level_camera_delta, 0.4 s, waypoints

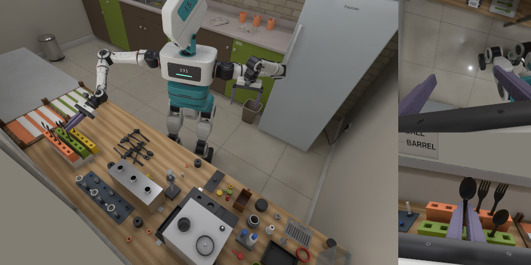R -695 826 741, -55 28 -79, -82 -1 57, 8. L 291 752 905, 0 100 0, -97 0 24, 128. Base. Camera 1016, 3 75 66, 100 -4 0

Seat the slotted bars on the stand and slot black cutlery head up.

R501524499500500500492 L500500500 B500500500
